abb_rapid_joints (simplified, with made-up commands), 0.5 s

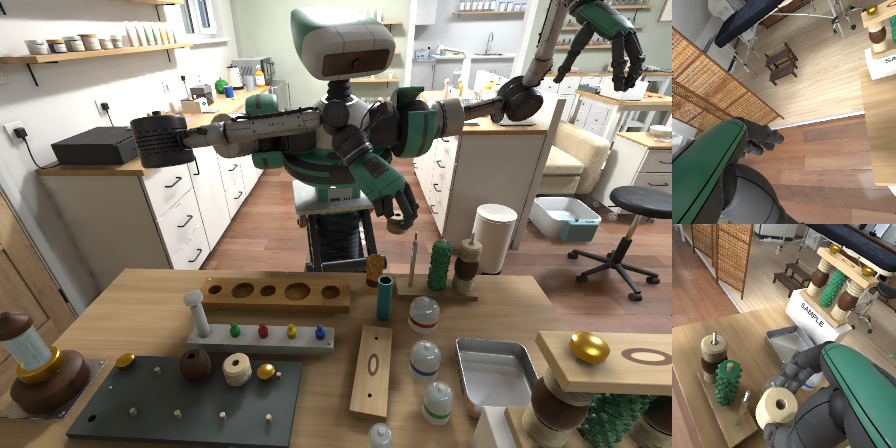R joints 111 39 -86 124 77 -64 75, 407 51 208, -11 29 -95, 92 39 1, 36, tips 14 21 124, 24 72 125, 6 72 125, -10 42 56, -22 42 51. L joints 162 84 -94 102 88 -116 30, 342 447 431, 0 0 -100, -95 -30 0, 96, tips 15 12 123, 21 -106 124, 4 -106 125, -13 -107 122, -28 -104 102. Torso joints 237. Base. Camera 949 -157 530, -85 13 -51, 17 99 -2
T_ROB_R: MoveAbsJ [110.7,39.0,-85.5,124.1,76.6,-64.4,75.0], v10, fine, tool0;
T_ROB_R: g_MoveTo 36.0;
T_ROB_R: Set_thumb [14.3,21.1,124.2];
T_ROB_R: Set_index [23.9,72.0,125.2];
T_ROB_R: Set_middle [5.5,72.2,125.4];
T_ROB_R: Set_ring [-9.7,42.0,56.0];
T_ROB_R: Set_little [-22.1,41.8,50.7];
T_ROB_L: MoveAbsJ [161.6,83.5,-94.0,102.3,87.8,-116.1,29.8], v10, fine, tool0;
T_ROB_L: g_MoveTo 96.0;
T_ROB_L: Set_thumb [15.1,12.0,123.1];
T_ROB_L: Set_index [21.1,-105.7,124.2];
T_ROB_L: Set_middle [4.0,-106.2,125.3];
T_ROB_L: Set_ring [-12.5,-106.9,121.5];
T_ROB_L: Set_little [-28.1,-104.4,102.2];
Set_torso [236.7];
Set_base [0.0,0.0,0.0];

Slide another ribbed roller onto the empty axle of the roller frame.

T_ROB_R: MoveAbsJ [110.7,31.5,-87.0,121.0,71.6,-64.2,80.1], v80, fine, tool0;
T_ROB_R: g_MoveTo 21.2;
T_ROB_R: Set_thumb [16.1,47.1,117.2];
T_ROB_R: Set_index [22.4,58.9,122.3];
T_ROB_R: Set_middle [5.4,59.0,121.3];
T_ROB_R: Set_ring [-9.8,42.1,55.9];
T_ROB_R: Set_little [-21.4,41.0,51.2];
Set_base [0.1,0.1,0.0];
